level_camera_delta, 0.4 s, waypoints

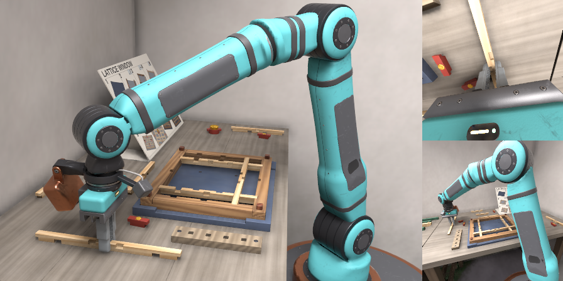R -185 449 691, 0 100 0, -18 0 -98, 13. Camera 1264, 1 32 95, 100 -4 0

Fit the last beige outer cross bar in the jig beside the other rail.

R500481501500499500487
